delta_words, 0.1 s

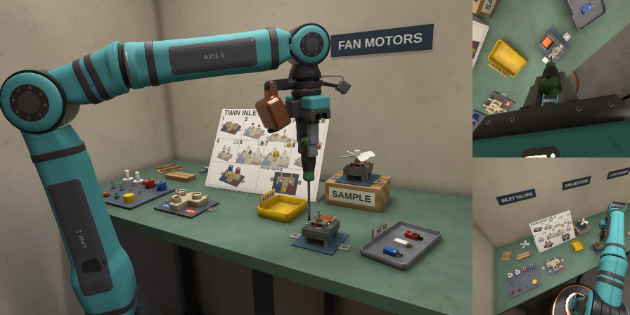R 148 188 784, 0 100 0, 35 0 -94, 31. Camera 411, -2 24 97, 100 7 0

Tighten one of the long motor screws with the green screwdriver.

R down 1 cw 1 close 9
